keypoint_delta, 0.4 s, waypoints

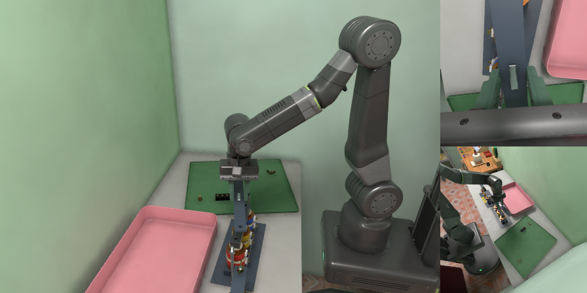R 42 590 771, 0 100 0, -100 0 2, 32. Base. Camera 795, -1 48 88, 100 3 0

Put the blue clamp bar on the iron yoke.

R506533472489500490511500509
